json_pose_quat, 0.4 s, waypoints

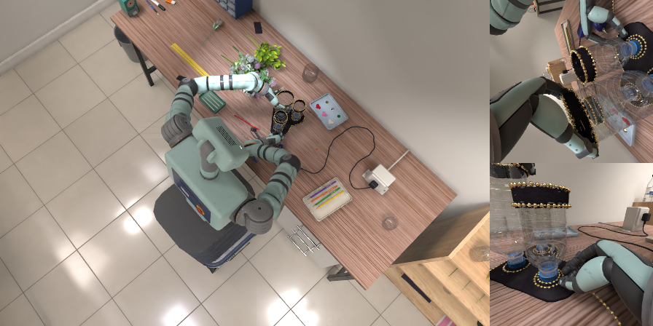R 499 67 20, 65 37 -66, 63 -75 20, 4, tips 13 31 104, 18 47 105, 3 48 106. L 585 131 174, 79 -27 -55, 33 94 1, 81, tips 11 12 102, 17 -82 106, 3 -81 105. Base. Camera -143 -376 1753, 22 23 -95, 75 -67 1
{"right": {"position": [0.499, 0.067, 0.020], "rotation": [0.050, -0.843, -0.349, -0.407], "gripper": 0.004, "thumb": [0.013, 0.031, 0.104], "index": [0.018, 0.047, 0.105], "middle": [0.003, 0.048, 0.106]}, "left": {"position": [0.585, 0.131, 0.174], "rotation": [0.467, 0.151, 0.868, -0.077], "gripper": 0.081, "thumb": [0.011, 0.012, 0.102], "index": [0.017, -0.082, 0.106], "middle": [0.003, -0.081, 0.105]}, "base": [0.000, 0.000, 0.000]}

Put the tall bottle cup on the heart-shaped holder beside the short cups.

{"right": {"position": [0.500, 0.066, 0.015], "rotation": [0.052, -0.845, -0.348, -0.403], "gripper": 0.005, "thumb": [0.012, 0.031, 0.104], "middle": [0.002, 0.049, 0.108]}, "left": {"position": [0.585, 0.134, 0.173], "rotation": [0.449, 0.282, 0.835, -0.149], "gripper": 0.066, "thumb": [0.012, 0.008, 0.103], "index": [0.017, -0.078, 0.107], "middle": [0.004, -0.074, 0.105]}}
